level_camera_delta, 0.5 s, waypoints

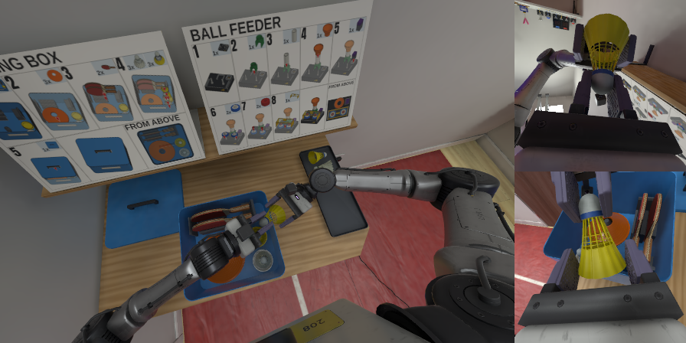R 62 599 113, -75 42 -51, -56 0 83, 64. L 21 552 84, 79 26 55, -57 0 82, 25. Base. Head -21 67. Camera 1654, 0 92 40, 100 0 0

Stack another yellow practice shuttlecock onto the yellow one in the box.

R500499501500500500514 L501500499500501501496 B500500500
